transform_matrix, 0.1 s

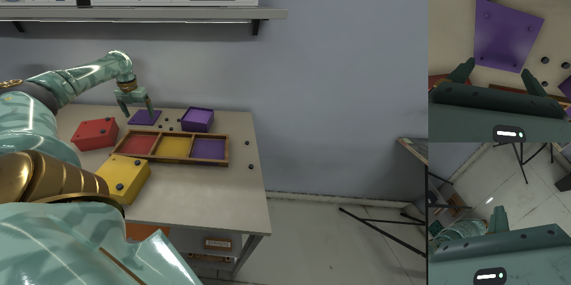R 295 -530 123, 49 9 -86, 16 -99 -1, 0. L 380 689 43, 0 0 -100, 61 -79 0, 102. Base. Head 42 43. Camera 173 56 413, 54 49 -68, 67 -74 0
right matrix: 0.854 0.161 0.495 0.295 0.136 -0.987 0.087 -0.530 0.502 -0.007 -0.865 0.123; gripper: 0.000
left matrix: 0.794 0.608 -0.004 0.380 0.608 -0.794 0.000 0.689 -0.003 -0.002 -1.000 0.043; gripper: 0.102
base: 0.000 0.000 0.000
head: 0.733 0.749

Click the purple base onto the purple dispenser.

right matrix: 0.854 0.162 0.495 0.295 0.136 -0.987 0.087 -0.530 0.503 -0.007 -0.864 0.123
left matrix: 0.794 0.608 -0.003 0.381 0.608 -0.794 0.004 0.689 0.000 -0.005 -1.000 0.043
head: 0.732 0.749
